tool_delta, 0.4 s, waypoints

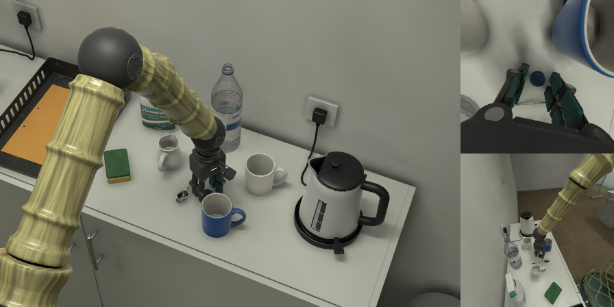R -21 1522 1117, 0 100 0, -81 0 -58, 42. Camera 1553, 2 77 63, 100 -3 0

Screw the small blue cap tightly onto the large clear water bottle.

R501501504500500500500
